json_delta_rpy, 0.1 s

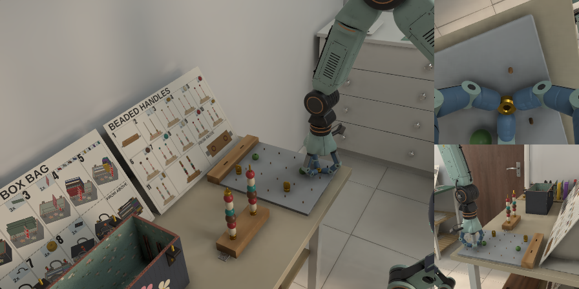R 370 -97 809, 0 0 -100, -44 90 0, 14, tips 0 -15 132, 13 8 132, -13 7 132. Base. Camera 232 906 1610, 35 -75 -56, -93 -36 -10

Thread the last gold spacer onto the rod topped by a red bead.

{"arm": {"grip": 0.00}}
